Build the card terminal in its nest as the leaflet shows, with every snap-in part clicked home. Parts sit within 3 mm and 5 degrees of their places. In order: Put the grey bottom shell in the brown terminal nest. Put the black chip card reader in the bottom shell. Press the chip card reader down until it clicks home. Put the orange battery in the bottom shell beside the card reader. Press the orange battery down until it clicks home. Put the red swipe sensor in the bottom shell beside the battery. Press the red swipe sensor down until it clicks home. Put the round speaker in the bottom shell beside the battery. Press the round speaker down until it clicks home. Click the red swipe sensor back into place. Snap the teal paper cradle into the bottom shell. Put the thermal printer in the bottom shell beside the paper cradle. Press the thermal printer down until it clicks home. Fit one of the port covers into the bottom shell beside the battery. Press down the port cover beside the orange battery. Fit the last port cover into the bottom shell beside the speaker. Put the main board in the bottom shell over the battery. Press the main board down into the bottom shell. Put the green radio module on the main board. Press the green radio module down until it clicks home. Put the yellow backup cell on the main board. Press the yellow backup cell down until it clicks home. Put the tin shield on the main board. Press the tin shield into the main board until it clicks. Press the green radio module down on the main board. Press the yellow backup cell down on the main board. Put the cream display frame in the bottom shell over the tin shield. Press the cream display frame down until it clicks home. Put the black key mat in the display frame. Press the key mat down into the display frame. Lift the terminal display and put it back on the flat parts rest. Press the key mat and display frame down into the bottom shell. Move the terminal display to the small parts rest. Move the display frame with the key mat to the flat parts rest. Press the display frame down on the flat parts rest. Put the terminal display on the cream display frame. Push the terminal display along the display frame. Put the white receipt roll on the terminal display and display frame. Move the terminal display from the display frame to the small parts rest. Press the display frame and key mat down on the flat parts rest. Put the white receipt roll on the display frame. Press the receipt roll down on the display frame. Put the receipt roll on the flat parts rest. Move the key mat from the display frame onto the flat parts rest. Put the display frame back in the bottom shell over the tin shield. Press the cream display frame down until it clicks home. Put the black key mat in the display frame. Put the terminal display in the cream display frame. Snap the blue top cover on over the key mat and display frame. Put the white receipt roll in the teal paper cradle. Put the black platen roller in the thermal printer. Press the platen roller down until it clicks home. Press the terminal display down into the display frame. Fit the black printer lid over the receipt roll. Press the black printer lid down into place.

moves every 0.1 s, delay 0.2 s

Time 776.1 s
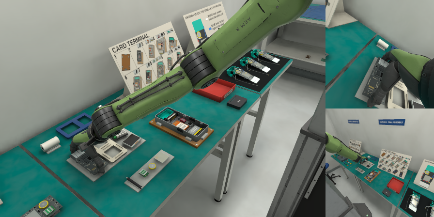C535 R440650392496600496422500562096t514476617i521614620m505614620r488615617e526573406

R500500500t501492497i500503500m499500502r500497502e500500500
Rt501497500i500501501m500499502r500491504
Rt500498501m500498502r500496503
Rm500496502r500497502
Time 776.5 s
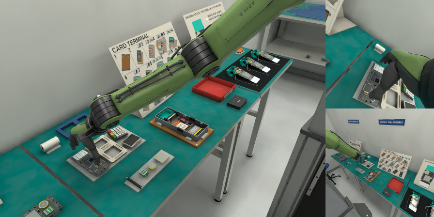C535 R440644392496600495422500562096t515488621i521604624m504609622r488613618e526567406

Rt500504502m500496502r500498501
Ri500502499m500501500
Rt500508502i500497501m500499500
Rt500514503i500493502m500497500
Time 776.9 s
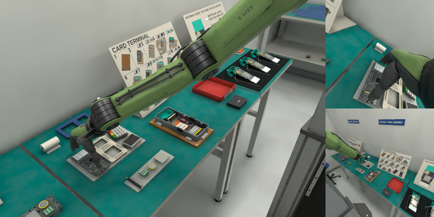C535 R440645392496600496422500562096t515486622i521605624m504606625r488607621e526568406

Rt500501500i500500501m500497500
R501500499500499500500t500491497i500507497m500505498r499505498
R502500499500497501500t500487496i500510496m500507498r499506498
R502501498500497501500t500495499i500503499m500503500r500502500
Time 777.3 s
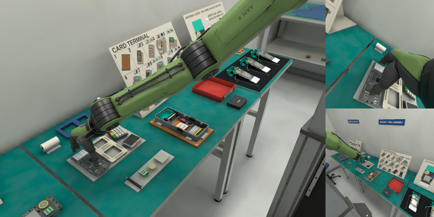C535 R439645392496600496422500562090t515497625i521601626m504604625r488606622e526568406

R502501499t500491496i500508496m500508496r500507495
R502502498t500493496i500508495m500508495r500507495
R502502498t502487492i500513491m500511492r500511492
R502501498500500500500t502489493m500509493r500509494
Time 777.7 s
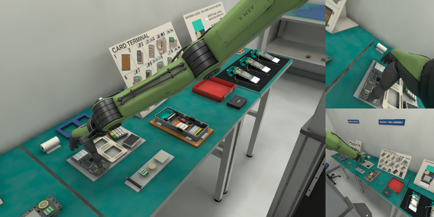C535 R440645391496600495420499560096t515484621i521610622m504611623r487611619e527569407

Rt499493496m500506496
Rt498498497r500503498
Rt498499499
hold
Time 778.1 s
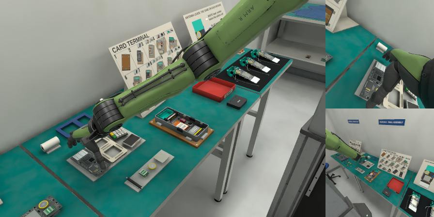C535 R441646391496600495420500560096t517470613i521623613m504623614r487623611e527569407

hold
R500501500
R500502500
R500502500e500503500
R500502499
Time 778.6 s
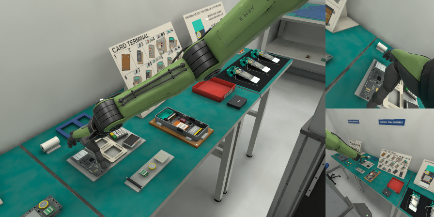C535 R441646391496600495420500560096t515470613i521623613m504624614r487624610e527569407

R500503500
R500504500e500504500
R501505500
R501505500e500506501
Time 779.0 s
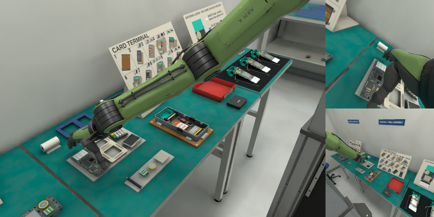C535 R441647391496600495420500560096t515470613i521623613m504624614r487624610e527570407

R500504500
R500505500e500506500
R500504499
R500505499e500506500
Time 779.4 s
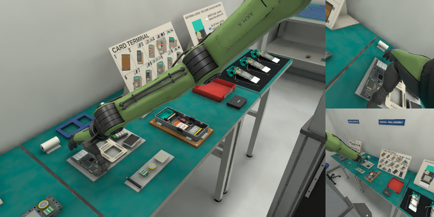C535 R441649391496600495420500560096t515470613i521623613m504624614r487624610e527572407

R500504500
R500504500
R500503500e500504500
R500503499
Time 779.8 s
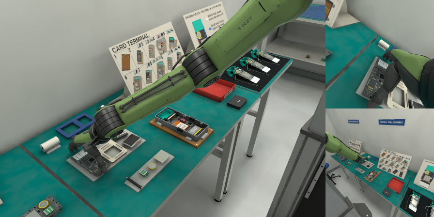C535 R441651391496600495420500560096t515470613i521623613m504624614r487624610e527574407

R501503500
hold
hold
hold
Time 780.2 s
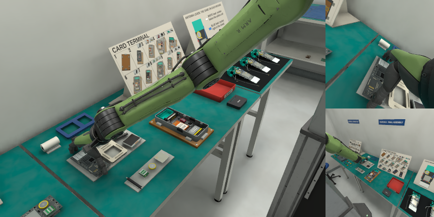C535 R441652391496600495420500560096t515470613i521623613m504624614r487624610e527576407

Rt500506504i500493505m500493505r500493505
Rt500512507i500488508m500488508r500488508
Ri500494504m500492505
Rt500505503m500494503r500495503
Rt500499499i500498501m500499500r501500500
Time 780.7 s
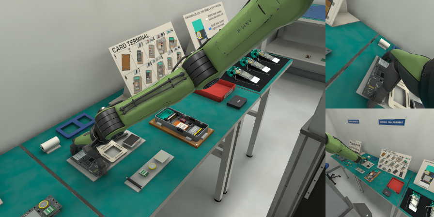C535 R441652391496600495420500560096t515475616i521617618m504618619r487618615e527576407

Ri500496502r500499500
Rt500500499
Rt500505502i500495503m500496502r499500500
Rr500501500
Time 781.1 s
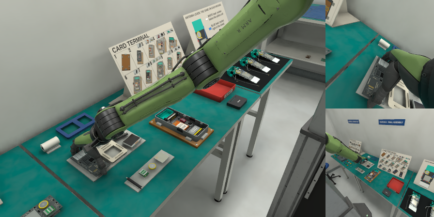C535 R441652391496600495420500559096t515474616i521615619m504616620r488615617e527576407

R500501499t500505502m500495502
Ri500494502r501499500
Rt498502500r501498501
hold
hold
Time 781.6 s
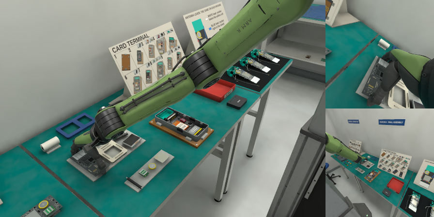C535 R441652391496600495420499559096t516477617i521616619m504616621r487617616e527575407

R499501497500500499500
R497502496
R497501496
R497501496
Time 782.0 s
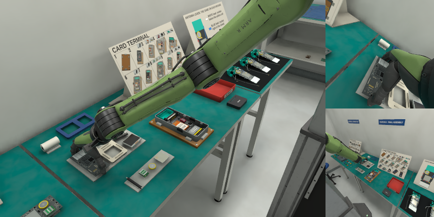C535 R441652391496600495420500560096t515478617i521616619m504616621r488616617e527575407

R497502495
R497502495
R497501496
R497502496500499500500
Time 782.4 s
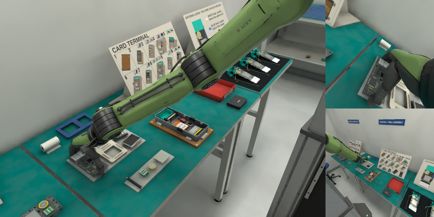C535 R440652390497600495420500560096t515478617i521616619m503616621r488616617e526575405

Rt498502501i500493503m502496501r499498501
R499501498500500500500
hold
hold
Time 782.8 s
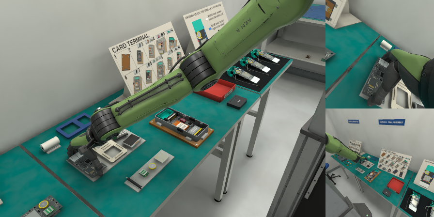C535 R439652389497600495419501559096t515477617i521616619m503616621r488616617e525575404

R500502498i500496502m500498501r500499500
Rt500501500i500499500m500499500r500499500
Rt500499499i500501499m500501499r500501499
Rt500497498i500502498m500502498r500503498
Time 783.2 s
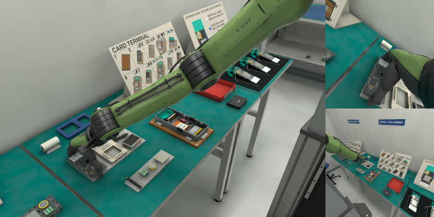C535 R439652389497600495419501559096t515477617i521617618m504616621r487616617e525575404

Rt499496498i500503498m500504498r500504497
Rt497494496i500506495m500507494r500507495
Rt500496498i500504497r500505496
Rm500502497
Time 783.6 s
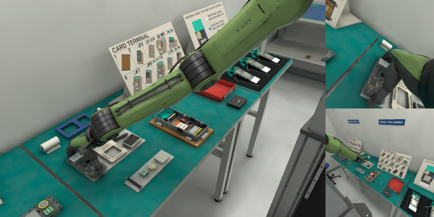C535 R439652389497600494419501559096t514474615i521620616m504620618r487620614e525575404

Rt502500500r500500499
Rm500499501
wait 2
R500498500i500499500
R500493500e500495501
R500485500e500486501
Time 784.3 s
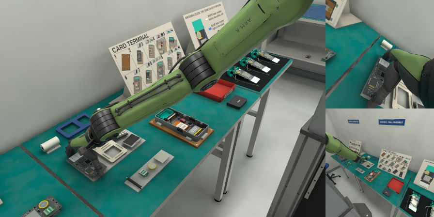C535 R439652388497600494419501559096t515471613i521623613m504623615r487624610e525575404

R500476500e501480502
R501472500e501477503
R501474500e501477502
R500476500e500477500
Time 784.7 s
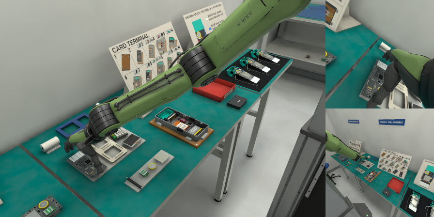C535 R439647388497600495419501559096t515471613i521622613m504623615r487624610e525571404

R500480500e500477498
R500486500e499481497
hold
hold
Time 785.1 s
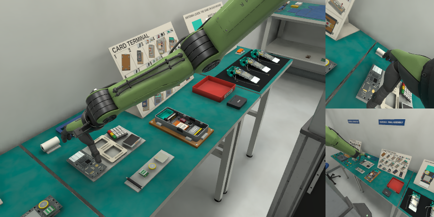C535 R439636388497600495419500559096t515471613i521622613m504623615r487624610e525561405

hold
hold
hold
hold
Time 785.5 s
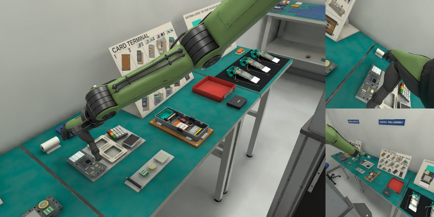C535 R439635389497600495419501559096t515471613i521622613m504623615r487624610e525558404

Rt500503502i500497503m500498501r500495503
Rt501508506i501491508m501494505r500465507
Rt501513508i502487509m502488508r501428488
Rt501513507i502487507m502486508r502431462
Rt502509505m501490506r504459451
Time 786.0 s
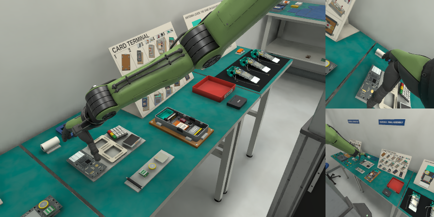C535 R439635389497600495419501559096t516476617i522617619m505619618r487598617e525558404

Rt499505502
hold
hold
Rr500500499 B502500498
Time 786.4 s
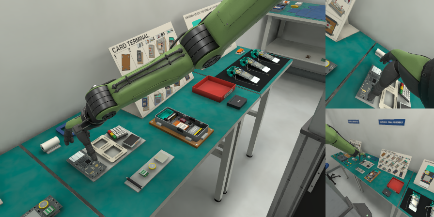C535 R439635389497600495419501559096t516487623i524606624m506607625r490540568e525558404

B511500491
B526500480
B541499469
R497503498 B552498460
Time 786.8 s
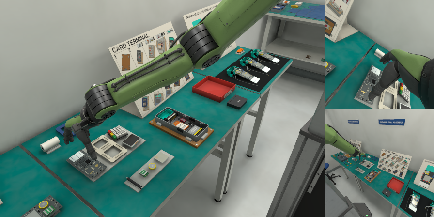C535 R438634390497600494420501560096t515488623i524606624m506607626r490540566e524558404

B559498455
B562497454
B560497454
B554498459
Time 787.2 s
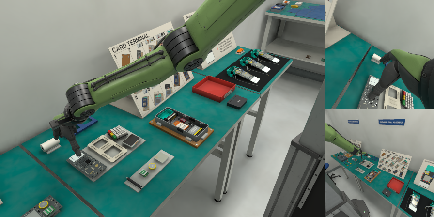C535 R425635395496600495428501569096t515488623i524606624m506607626r490540566e514558400

B543499469
B530499478
R502498500 B515499488
hold
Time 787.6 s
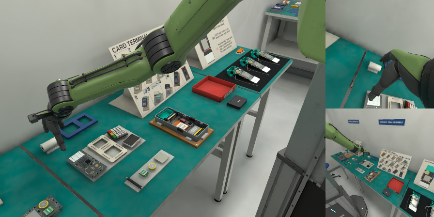C535 R413636402496600496436501577096t515488623i524606624m506607626r490540566e502558397

hold
hold
R499500499
R498501499500500500500
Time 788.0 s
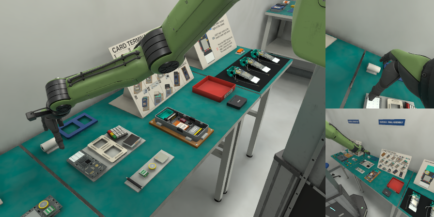C535 R413635403496600495437501577096t515488623i524606624m506607626r490540566e500558397

hold
hold
R501499500
hold
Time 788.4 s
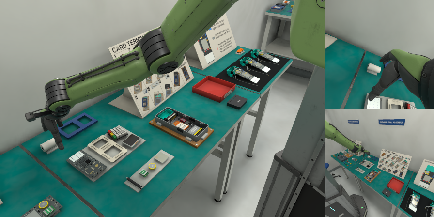C535 R412635403496600495437501577096t515488623i524606624m506607626r490540566e500558397

hold
R502499499499503500500t500503501i500496501m500499500 B500500500
R504497499499507500500t500507502i500493502m500497500r500500498
R507496499498512499500t500504501i500495501m500497500r499500500
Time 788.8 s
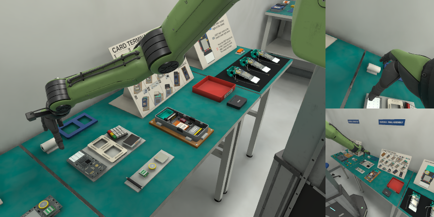C535 R413635403496600495437501578096t515488623i524606624m506607626r490540566e500558397

R509497498498515499500t500505500i500495500m500496499
R510499496497516499500m500496500r500500501
R510501496498516499500t500504500i500495500m500495500
R510502496498517498500t500504500i500497500m500495500
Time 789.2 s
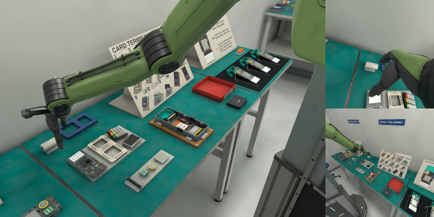C535 R415634403495600493452504587090t516495624i523598625m506602625r489540566e500559396

R510503496498517498500t500506500i500495500m500495500
R510503495498517498500m500495500
R511503494498517499500m500495500
R511503494499516499500t500505500i500497500m500497500r500500499
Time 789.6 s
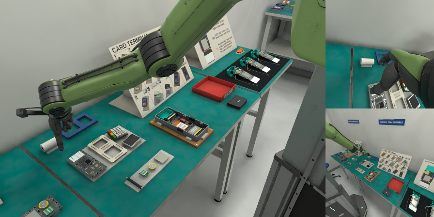C535 R419635401496599491474508596078t516501624i523593625m506596625r490540566e499559394

R511505495499516498500t499500500i500499500r500501500
R511505494499517498500r500500501
R512504493500517498500t500498500i500501500r500500501
R513504493501516498500
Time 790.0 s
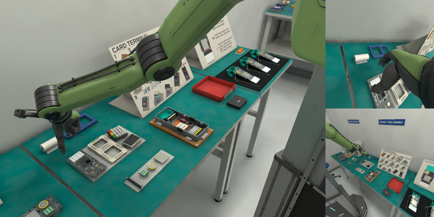C535 R423636399495599490498510599072t515504624i523590625m506592625r490541566e498560390

R512504493501516498500
R512504493501517498500
R512504492502517498500
R513504491502516498500
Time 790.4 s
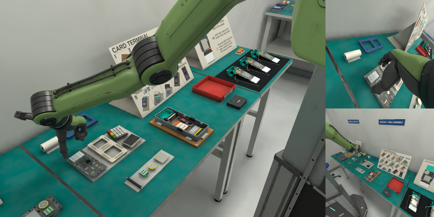C535 R428638397495600492522509597074t515503624i523591625m506592625r490540567e496560386

R514504491503516498500
R514503492503516497500
R513502492503516497500
R511501492503513498500
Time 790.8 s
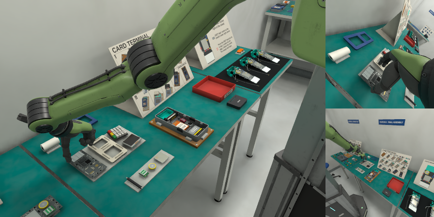C535 R433640395496600496545505589074t515503624i523591625m506592625r490540567e494560381

R508501494503509498500
R504500497501505499500
R501500499
hold
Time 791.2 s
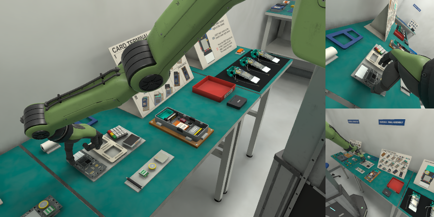C535 R437641393499600500559500581074t515503624i523591625m506592625r490540567e491559377

hold
R500501500500501500500t500501500i500499500
Rt500505500i500497500m500498500r500500498
R499501499t500503500m501497500r500500499
R499502498t500504500i500498500
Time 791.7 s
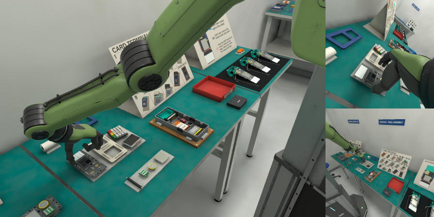C535 R437641393499600501560500580073t515503624i523591625m506592625r490540567e490559376

Rt500499500m500498500r500500501
R500500499500500500500t500499500
hold
hold
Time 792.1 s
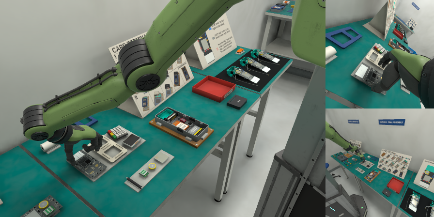C535 R437642392499600500560501580067t515506624i523588625m506589625r490540566e490558375

R500501500
R500505500e499504500
R500511500e499511500
R500516500e500517500
R500514500e499515500
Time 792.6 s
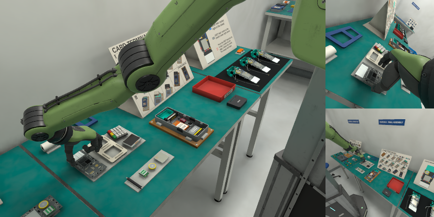C535 R437643392499600500560501580068t515505624i523588625m506589625r490540566e489559375

R500507500
hold
hold
hold
